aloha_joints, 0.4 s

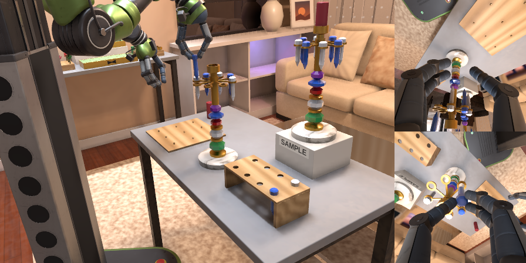R joints -60 7 109 -40 -101 -118, 356 114 375, 2 0 -100, -96 27 -2, 12, tips 0 -14 145, 12 16 146, -12 15 146. L joints -22 -54 130 -45 -63 -69, 219 239 269, 31 -14 -94, 42 91 0, 31, tips 0 25 145, 12 -24 147, -12 -24 147. Torso joints 827. Base. Camera 379 -888 538, -3 92 -39, 100 1 -7
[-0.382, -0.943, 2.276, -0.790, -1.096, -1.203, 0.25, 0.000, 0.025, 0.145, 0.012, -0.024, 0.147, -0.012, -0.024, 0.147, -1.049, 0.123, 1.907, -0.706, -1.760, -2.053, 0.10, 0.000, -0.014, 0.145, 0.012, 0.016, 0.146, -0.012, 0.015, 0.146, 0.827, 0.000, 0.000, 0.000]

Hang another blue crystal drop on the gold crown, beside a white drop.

[-0.383, -0.943, 2.276, -0.790, -1.096, -1.202, 0.24, 0.000, 0.024, 0.146, 0.012, -0.024, 0.147, -0.012, -0.024, 0.147, -1.041, 0.103, 1.876, -0.682, -1.713, -2.014, 0.00, 0.000, -0.004, 0.142, 0.012, 0.006, 0.143, -0.012, 0.006, 0.143, 0.827, 0.000, 0.000, 0.000]
